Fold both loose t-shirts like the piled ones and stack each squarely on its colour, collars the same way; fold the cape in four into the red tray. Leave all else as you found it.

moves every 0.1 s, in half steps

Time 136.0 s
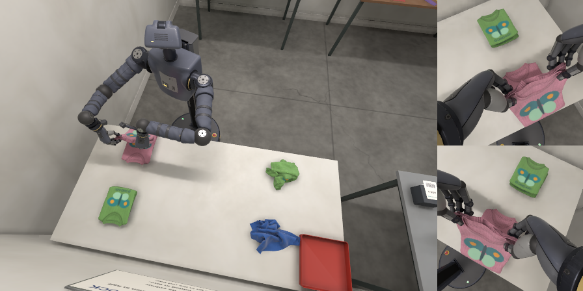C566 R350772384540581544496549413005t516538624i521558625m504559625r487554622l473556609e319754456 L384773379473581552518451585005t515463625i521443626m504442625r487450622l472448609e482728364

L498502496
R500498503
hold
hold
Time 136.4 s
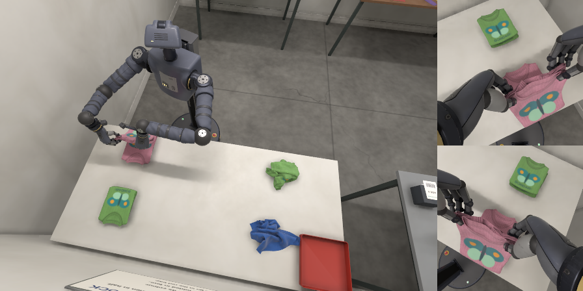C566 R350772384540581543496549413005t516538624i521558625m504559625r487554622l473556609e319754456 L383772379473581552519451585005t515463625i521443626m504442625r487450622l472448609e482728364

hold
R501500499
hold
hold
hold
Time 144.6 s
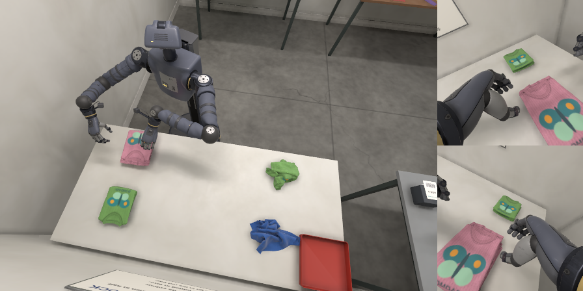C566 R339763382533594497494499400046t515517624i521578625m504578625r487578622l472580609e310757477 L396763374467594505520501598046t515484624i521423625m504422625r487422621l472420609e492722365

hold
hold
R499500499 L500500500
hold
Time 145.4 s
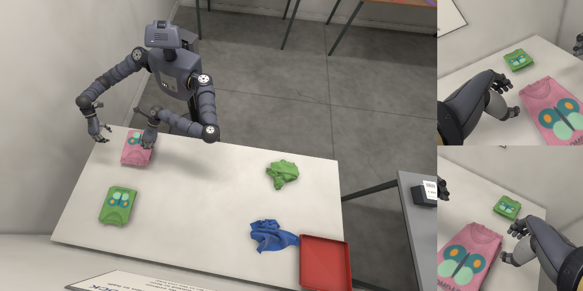C566 R338763383533594497494499400046t515517624i521578625m504578625r487578622l472580609e310757477 L396763374467594506520501598046t515484624i521423625m504422625r487422621l472420609e492722365

B500500482
B500500472
R497500503 L497498503 B500500463
B500500455
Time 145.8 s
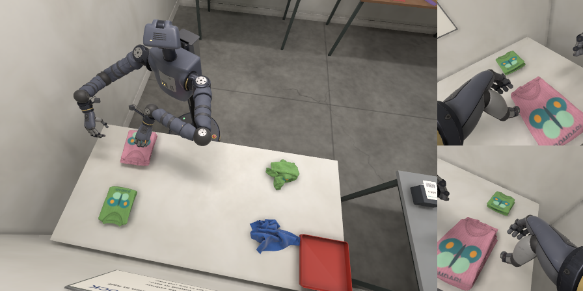C566 R329763393533594494485499401046t515517624i521578625m504578625r487578622l472580609e309757487 L385763379468594509529501596046t515484624i521423625m504422625r487422621l472420609e482722361

B500500447
R500498503 L499500501 B500500441
B500500435
L499500501 B500500429
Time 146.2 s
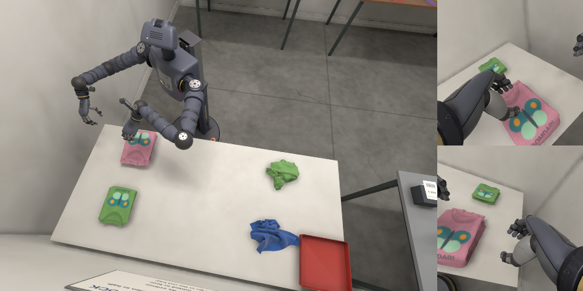C566 R313763415531594488467499406046t515517624i521578625m504578625r487578622l472580609e311757510 L366763391470594514546501589046t515484624i521423625m504422625r487422621l472420609e459722356

R499500501 L499500501 B500500425
B500500422
B500500419
R501500501 B500500418
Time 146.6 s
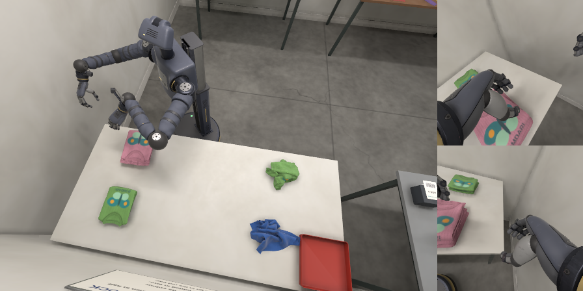C566 R299763447527594481445499416046t515517624i521578625m504578625r487578622l472580609e319757539 L345763411474594521566501575046t515484624i521423625m504422625r487422621l472420609e427722355

B500500418
B500500419
B500500421
B500500425
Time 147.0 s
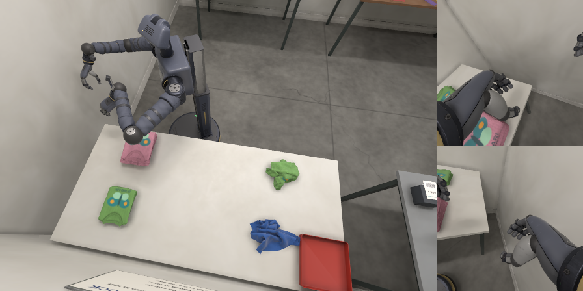C566 R293763482522594475427499432046t515517624i521578625m504578625r487578622l472580609e335757567 L329763436480594527582501557046t515484624i521423625m504422625r487422621l472420609e395722362

B500500429
B500500435
B500500441
B500500448
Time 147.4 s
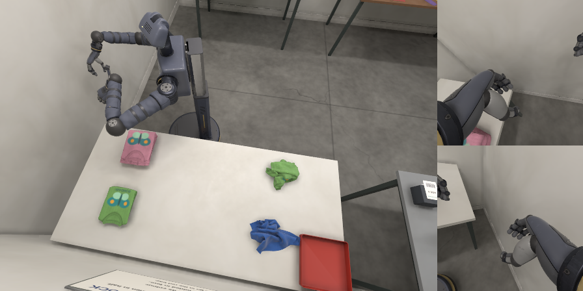C566 R294763510517594471415499447046t515517624i521578625m504578625r487578622l472580609e352757586 L321763458485594530591501541046t515484624i521423625m504422625r487422621l472420609e371722373

R500500497 B500500455
B500500464
R500498497 L500500497 B500500473
R500498497 B500500482
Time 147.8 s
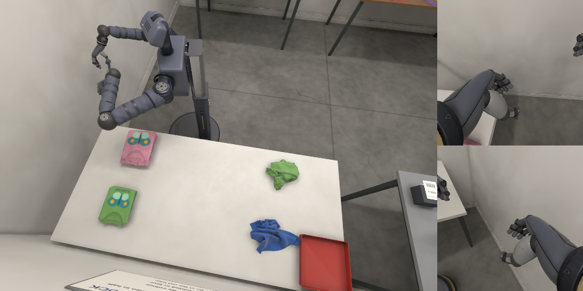C566 R297763524514594470410499456046t515517624i521578625m504578625r487578622l472580609e364757596 L318763470488594531595501531046t515484624i521423625m504422625r487422621l472420609e358722382

L501500496 B500500491
R500500497 B497500498
B491500501
B482500501
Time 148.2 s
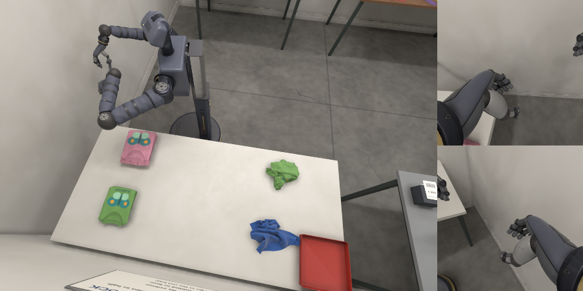C566 R299763525514594470410499456046t515517624i521578625m504578625r487578622l472580609e367757597 L320763471489594532595501530046t515484624i521423625m504422625r487422621l472420609e358722383

B473500500
B465500500
B458500500
B452500500
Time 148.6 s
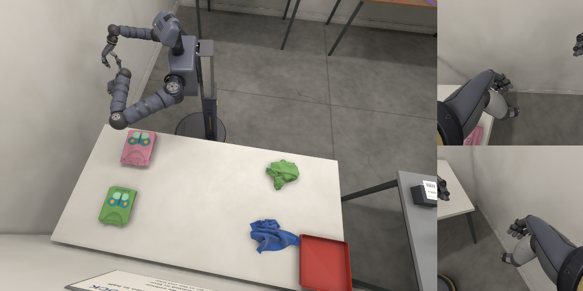C566 R315763525514594470410499456046t515517624i521578625m504578625r487578622l472580609e381757597 L336763471489594532595501530046t515484624i521423625m504422625r487422621l472420609e373722383

B446500499
B440500499
B435500500
B432500500
